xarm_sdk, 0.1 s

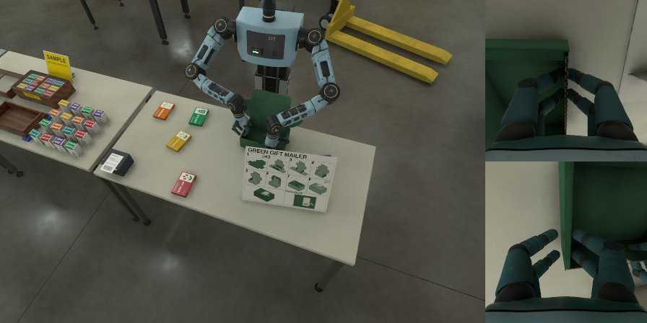R 400 -48 881, 1 14 -99, 7 99 14, 20, tips 19 -19 130, 19 17 130, -19 16 130, -19 -18 130. L 462 132 848, 0 -1 -100, 100 -8 0, 0, tips 18 6 129, 19 -6 129, -19 -6 130, -19 6 130. Base. Camera 1423 316 2190, -52 -20 -83, -29 96 -4
right.set_servo_cartesian([399.6, -47.7, 881.2, 172.0, 0.1, 175.9])
right.set_gripper_position(149)
right.move_thumb(18.9, -19.1, 130.0)
right.move_index(18.6, 16.7, 129.9)
right.move_middle(-18.6, 16.4, 129.8)
right.move_ring(-18.6, -17.8, 129.9)
left.set_servo_cartesian([462.3, 132.4, 848.0, -180.0, 0.4, 85.5])
left.set_gripper_position(0)
left.move_thumb(18.3, 6.3, 129.0)
left.move_index(18.6, -6.0, 129.4)
left.move_middle(-18.6, -6.0, 129.9)
left.move_ring(-18.6, 6.2, 129.7)
base.move(0.0, 0.0, 0.0)

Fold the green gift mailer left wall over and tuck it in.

right.set_servo_cartesian([400.0, -54.3, 899.9, 167.3, -0.1, 175.8])
right.set_gripper_position(99)
right.move_thumb(18.9, -16.1, 129.0)
right.move_index(18.6, 9.7, 127.9)
right.move_middle(-18.6, 9.3, 127.8)
right.move_ring(-18.6, -10.8, 127.9)
left.set_servo_cartesian([462.0, 132.4, 840.5, -179.8, 0.2, 85.6])
left.set_gripper_position(2)
left.move_thumb(18.4, -14.8, 116.8)
left.move_index(18.6, 25.1, 106.6)
left.move_middle(-18.6, 26.2, 105.9)
left.move_ring(-18.6, -26.1, 106.1)
base.move(0.1, -0.1, 0.0)
